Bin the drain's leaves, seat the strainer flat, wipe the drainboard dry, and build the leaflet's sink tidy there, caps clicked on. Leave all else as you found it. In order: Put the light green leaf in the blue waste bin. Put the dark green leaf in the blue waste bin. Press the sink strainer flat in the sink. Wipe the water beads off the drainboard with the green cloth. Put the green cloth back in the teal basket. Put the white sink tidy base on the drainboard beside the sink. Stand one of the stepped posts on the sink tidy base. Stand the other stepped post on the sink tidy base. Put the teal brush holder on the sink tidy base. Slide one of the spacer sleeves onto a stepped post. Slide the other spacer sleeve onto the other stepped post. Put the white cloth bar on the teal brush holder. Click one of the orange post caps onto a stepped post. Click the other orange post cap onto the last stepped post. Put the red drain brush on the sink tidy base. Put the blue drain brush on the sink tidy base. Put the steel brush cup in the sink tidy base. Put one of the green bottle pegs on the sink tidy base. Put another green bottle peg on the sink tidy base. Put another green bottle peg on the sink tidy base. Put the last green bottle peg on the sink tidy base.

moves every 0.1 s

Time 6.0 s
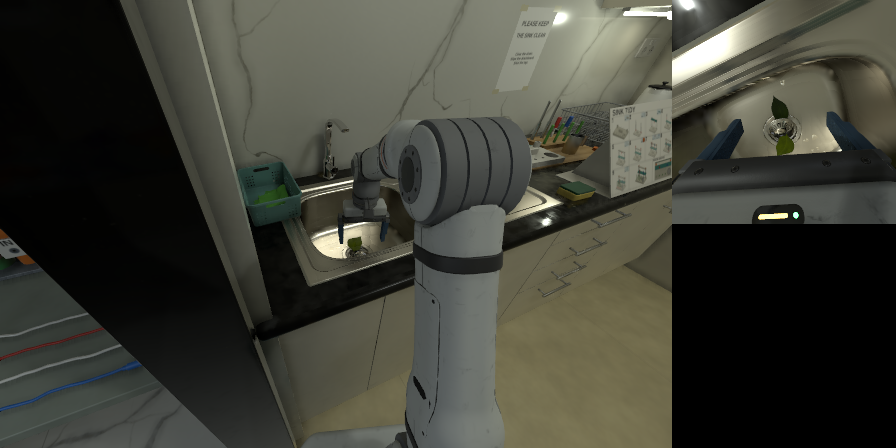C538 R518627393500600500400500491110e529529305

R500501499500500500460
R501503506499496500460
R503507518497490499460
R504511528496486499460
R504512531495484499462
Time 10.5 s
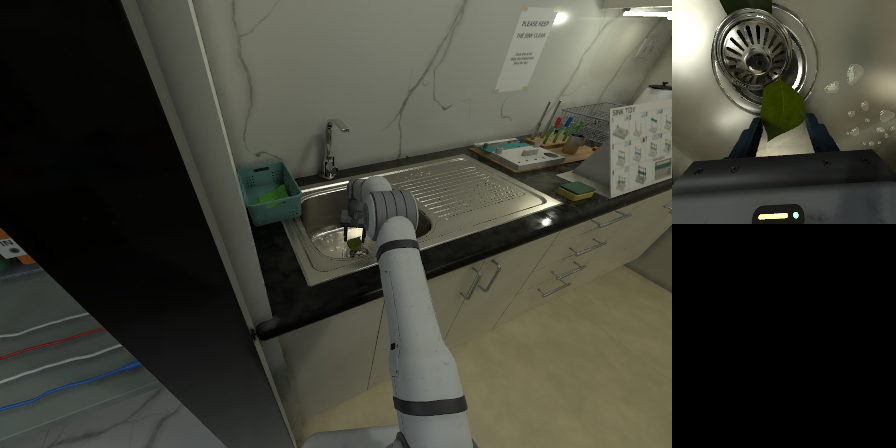C538 R517671442498600500400498506053e526575352

R501502498499500499460
R501502498500500499490
R502502498500500499490
R502502498500500499490
R498502499500500500490
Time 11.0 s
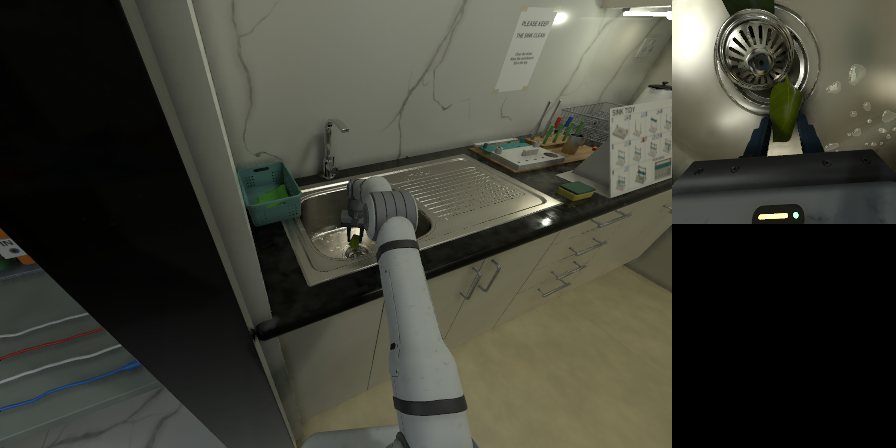C538 R517671441499600500400499506030e526575352

R499502499500500500490
R501502499500500500490
R500502498500500499490
R499502498500500499490
R501502498500500500490
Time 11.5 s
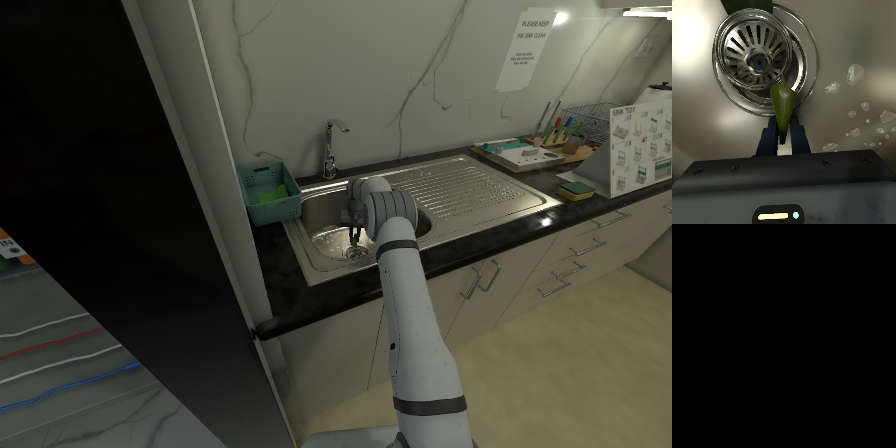C538 R517671442499600500400499506015e526575352

R501502498500500500493
R499502498500500499491
R500502498500500499493
hold
hold
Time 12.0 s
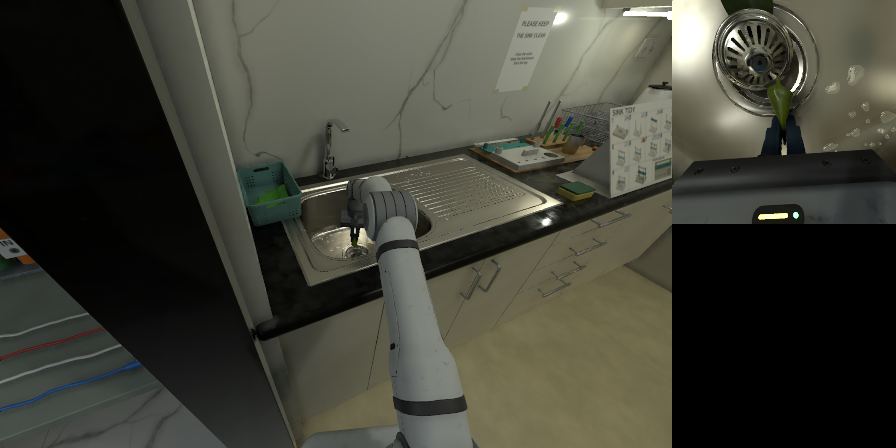C538 R517671441499600500400499506006e526575352

R501502499500501500495
hold
hold
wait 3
R501492502
R501480505
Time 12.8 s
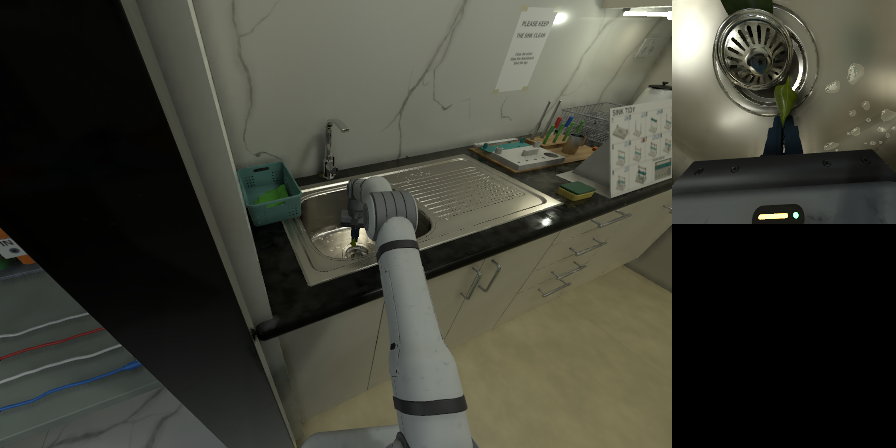C538 R518670442499600500400499507002e526575352

R500467502
R500459495500499500500
R502454484500497500500
R504454473500494500500
R507458463500490499500
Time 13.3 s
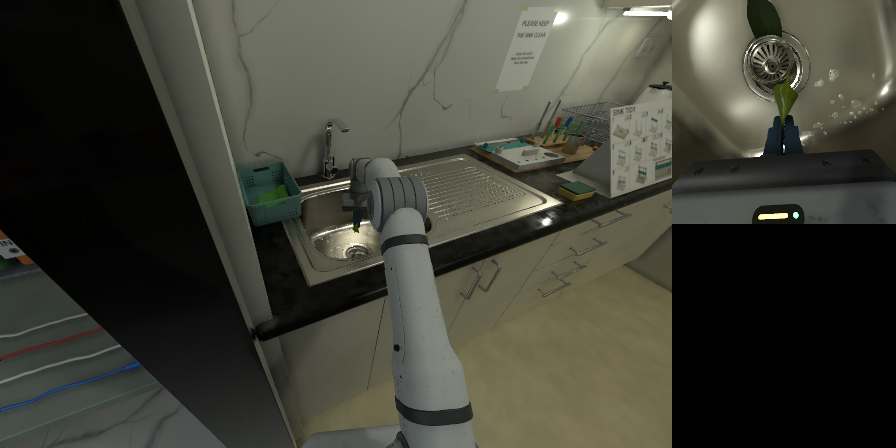C538 R519648437499600500400499502002e527562344

R510465456500487499500
R511469453499486500500
R511471453499486500500
R509476459499488499500
R507482468500490499500
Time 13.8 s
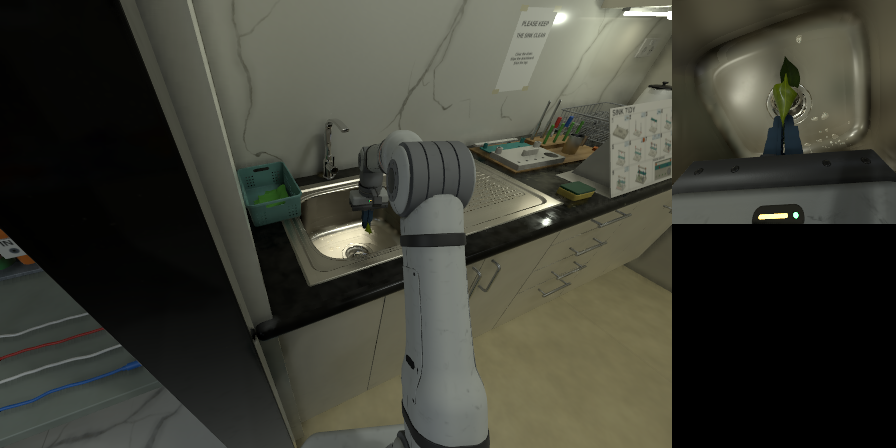C538 R524631415500600500402500479002e531540323

R504490482
R501497493499498500500
hold
hold
hold
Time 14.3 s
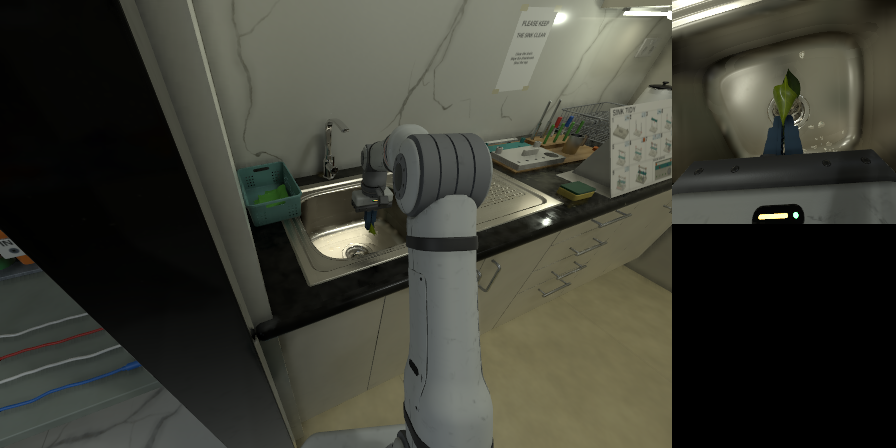C538 R526629410500600499404500474002e531537319

R510492491501502500500
R523483483500505500500
R536473474500508500500
R543470469500510500500
R548470465500511500500
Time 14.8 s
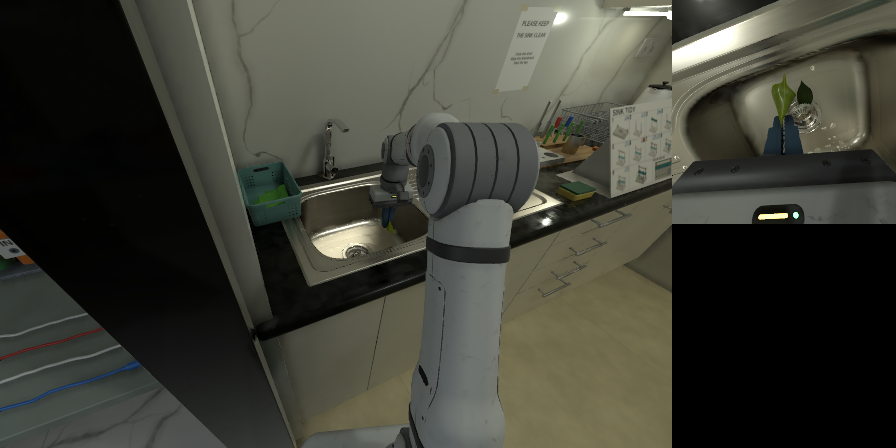C538 R540619401499600500401499484002e537530308

R552474463500512500500
R555482462499513499500
R556490460499515499500
R557496460500516499500
R558501460500516499500
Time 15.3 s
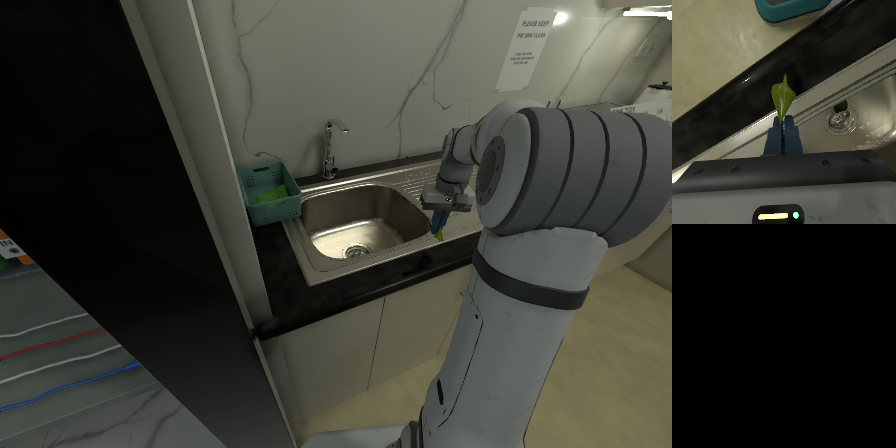C538 R569610381499600501400499510002e544524291

R557508461501516499500
R556516463501517498500
R555526470502516498500
R553537478502514498500
R552545487503512497500
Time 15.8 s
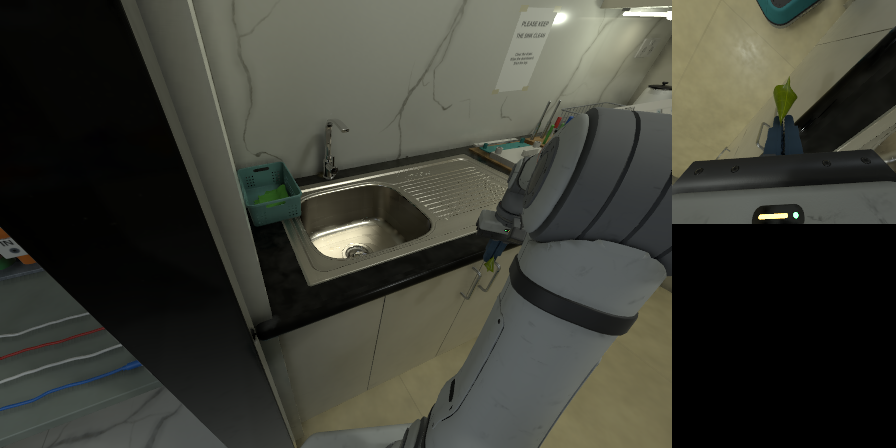C538 R599620365501600504407500538002e551523287

R550549493503511496500
R549552497504510496500
R548553499504509496500
R547553503505508495500
R546553507505507495500
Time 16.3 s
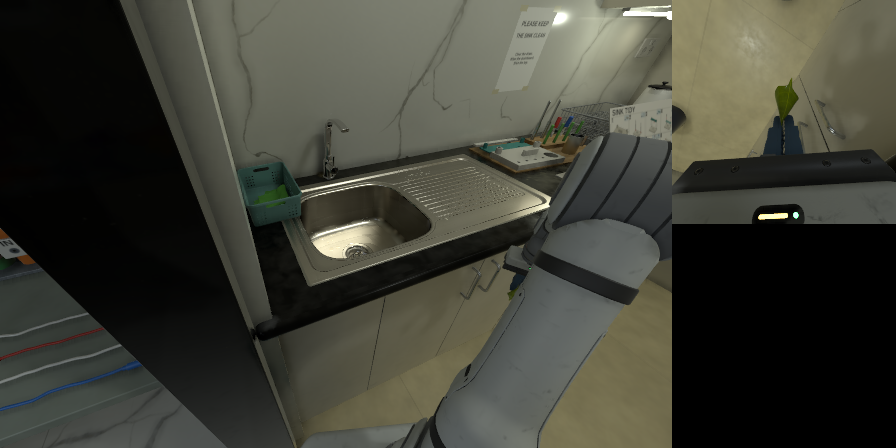C538 R625647364509599510416502554002e569532300

R545554511505506494500
R545554512506506494500
R545554513506505493500
R545554512506505492500
R544552512507504492500
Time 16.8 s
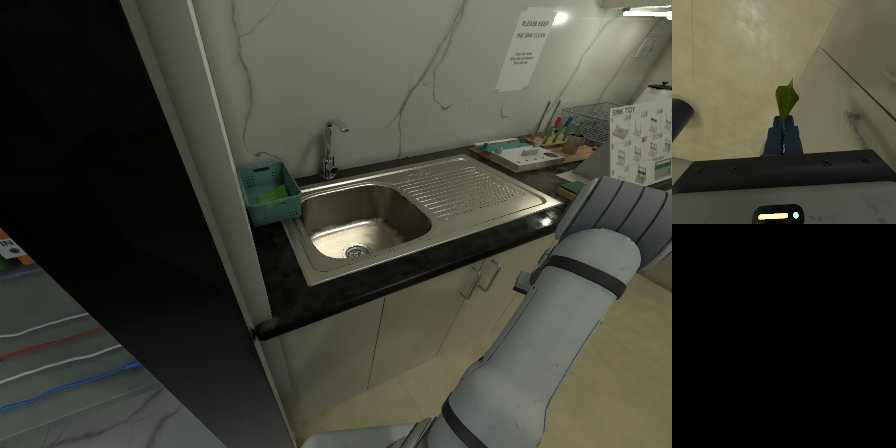C538 R649675370520596517422505563002e589551313

R541549512507504492500
R533540510506503493500
R523529507504502495500
R512515503503501497500
hold
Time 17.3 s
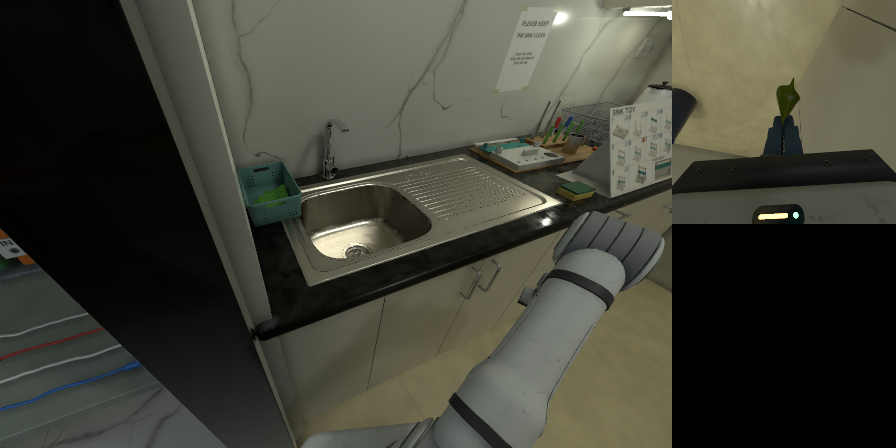C538 R664693375531592524426507567002e600567318

hold
hold
hold
hold
B500500498
B500500493
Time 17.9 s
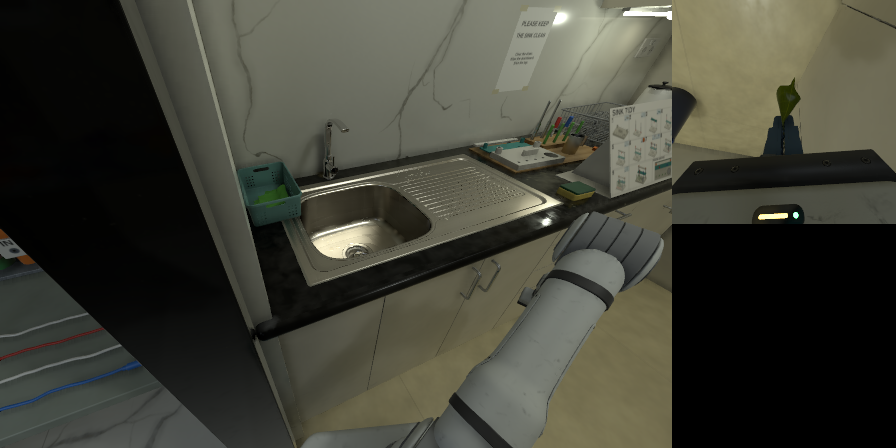C538 R664693375531592525426507567002e600567319

B500500483
B500500471
R501500497 B500500457
B502498446
R501500498 B505497434
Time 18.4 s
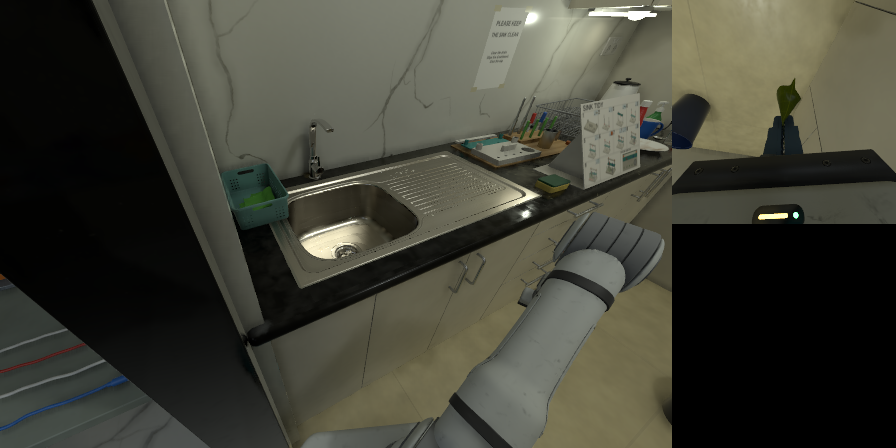C538 R665693375531592525426507567002e599567320

R501500498500501500500 B508494424
R502500498 B512492420
B513489415
B514486410
B513483406
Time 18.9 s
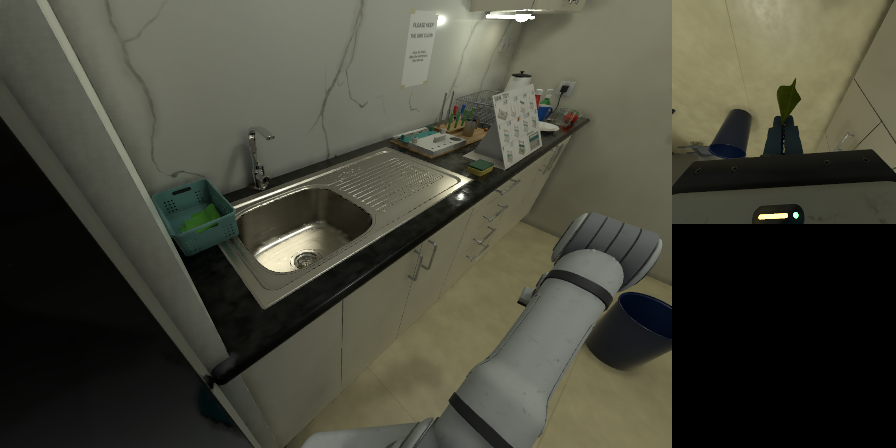C537 R664694376531592524426507567002e598568322

B514480401
R502499497 B516477395
R503500495 B518474390
B519469392
B521466391
